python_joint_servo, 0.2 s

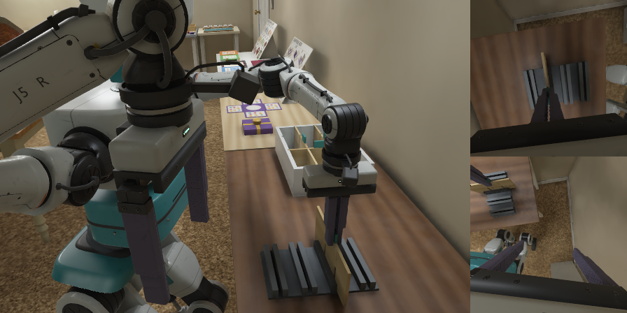R joints -5 113 42 109 126 -112 37, 307 -372 306, 0 0 -100, 0 -100 0, 128. L joints 101 -4 -98 61 104 -87 -9, 501 -65 98, 0 0 -100, -96 -29 0, 5. Torso joints 285. Base. Camera 460 -678 592, -23 86 -45, 97 23 -5
right.servo_j([-0.096, 1.972, 0.728, 1.910, 2.201, -1.959, 0.638])
right.gripper.move(0.128)
left.servo_j([1.763, -0.078, -1.719, 1.061, 1.818, -1.522, -0.161])
left.gripper.move(0.005)
torso.move(0.285)
base.move(0.000, 0.000, 0.000)

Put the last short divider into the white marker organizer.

right.servo_j([-0.095, 1.971, 0.728, 1.911, 2.201, -1.960, 0.639])
left.servo_j([1.775, -0.079, -1.708, 1.058, 1.823, -1.536, -0.162])
left.gripper.move(0.000)
